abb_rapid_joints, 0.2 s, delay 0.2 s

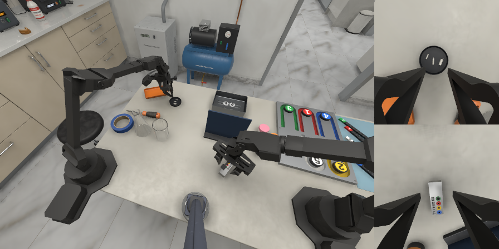R joints 74 11 107 3 60 104, 161 -98 66, -3 4 -100, 52 86 2, 52. L joints 24 31 74 13 68 126, 523 222 78, 4 -24 -97, -96 -28 3, 36. Camera -88 14 659, 58 11 -81, 19 -98 0
T_ROB_R: MoveAbsJ [73.7,10.8,107.5,2.6,59.9,103.6], vmax, fine, tool0;
T_ROB_R: g_MoveTo 52.0;
T_ROB_L: MoveAbsJ [23.7,31.4,73.6,12.7,67.8,126.1], vmax, fine, tool0;
T_ROB_L: g_MoveTo 36.0;

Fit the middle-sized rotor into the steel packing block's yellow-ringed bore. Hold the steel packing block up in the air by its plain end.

T_ROB_L: MoveAbsJ [23.7,34.0,71.9,12.9,67.1,126.9], vmax, fine, tool0;
